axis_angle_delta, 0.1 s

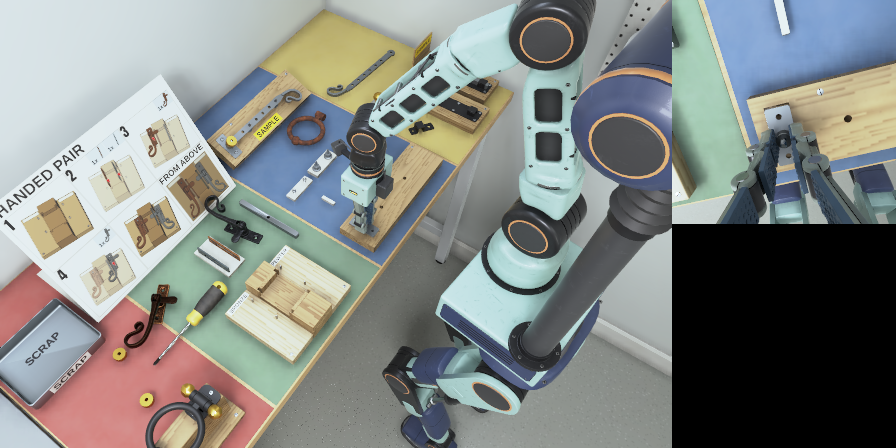R 336 99 52, -1 0 -100, 14 -99 0, 15. Base. Camera -68 633 1045, 37 -41 -83, -74 -67 -1

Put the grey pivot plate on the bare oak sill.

position: 0.0 0.0 -0.6; gripper: 0.8
base: 0.0 0.0 0.0
